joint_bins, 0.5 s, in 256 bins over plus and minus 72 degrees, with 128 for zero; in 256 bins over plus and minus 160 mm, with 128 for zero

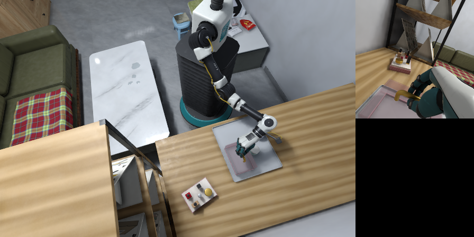R joints 45 13 53 -51 -100 115, 532 -512 106, 11 -47 -87, -57 -75 34, 7, tips 15 36 124, 24 58 125, 6 57 125, -10 40 62, -21 40 56. Torso joints 289. Base. Camera 473 -872 1141, -33 29 -90, 80 58 -10

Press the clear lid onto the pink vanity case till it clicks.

129 129 136 127 124 120 0 128 128 128 128 127 128 128 127 127 128 129 125 127 129 126 128 128 128 128
